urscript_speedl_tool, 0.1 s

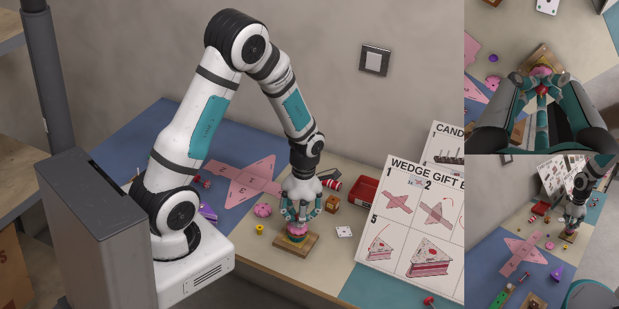R 186 1093 1177, 0 100 0, -58 0 -81, 19, tips 0 -18 146, 16 -7 146, 12 13 146, -11 14 146, -17 -4 147. Base. Camera 1190, 0 60 80, 100 -1 0

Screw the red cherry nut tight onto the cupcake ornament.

speedl(in_tool([0.000, 0.000, 0.000, 0.00, 0.00, 0.00]), a=5)
rq_move(248)
set_thumb([0.000, -0.023, 0.007])
set_index([0.031, -0.030, 0.019])
set_middle([0.029, 0.018, 0.019])
set_ring([-0.007, 0.031, 0.012])
set_little([-0.035, 0.002, 0.014])
set_base([0.000, 0.000, 0.00])
